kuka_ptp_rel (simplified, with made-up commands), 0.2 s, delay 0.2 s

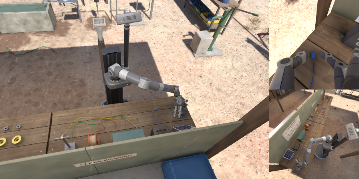R joints -25 72 54 79 83 -63 22, 593 618 68, 64 28 -72, 42 -91 2, 28, tips 0 -26 175, 30 124 157, 0 25 178, -30 125 157. Torso joints 845. Camera 1230 -258 1554, -57 24 -79, 32 94 6

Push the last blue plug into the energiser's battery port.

PTP_REL {A1 -0.82, A2 1.33, A3 -1.02, A4 -0.94, A5 -0.90, A6 0.11, A7 1.58}
GRIP(26.6)
SET_thumb({thumb_x 0.0, thumb_y 2.2, thumb_z -0.1})
SET_middle({middle_x 0.0, middle_y -1.4, middle_z -0.1})
